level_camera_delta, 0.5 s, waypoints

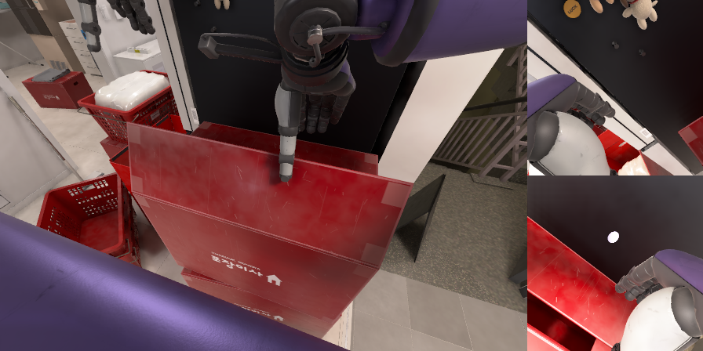R 79 330 443, 1 100 -2, 32 1 95, 168, tips 26 -19 216, 37 183 218, 7 184 219, -22 184 213, -49 181 180. L -399 153 733, -1 100 0, -33 0 -95, 168, tips 26 19 216, 37 -183 218, 7 -183 219, -22 -184 213, -49 -181 180. Camera 1493, 0 70 71, 100 0 0

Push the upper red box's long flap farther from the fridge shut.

R530580590518501495500t500502501i500500500m500501500r500500500l500500500 L501499499500500500500
